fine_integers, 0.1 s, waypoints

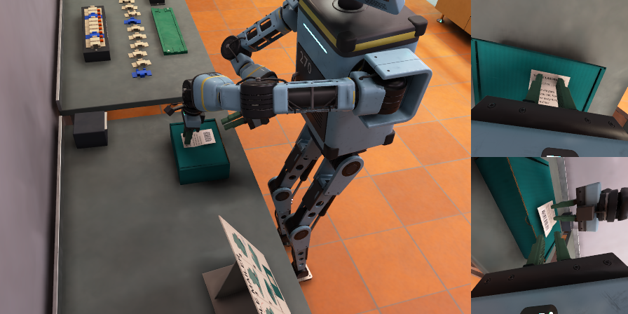R 338 -81 918, 92 -3 -38, 38 -1 92, 20. L 484 -70 888, 17 0 -99, -4 -100 0, 28. Base. Camera 663 995 1876, -23 -67 -71, -96 27 6
33843,-8118,91838,15095,14669,9810,2022,48421,-7032,88834,31288,-621,2660,2844,0,0,0

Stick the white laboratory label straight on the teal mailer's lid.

33979,-8145,92438,15179,14667,9822,3622,48465,-6999,88174,31282,-447,2653,2848,12,8,-1
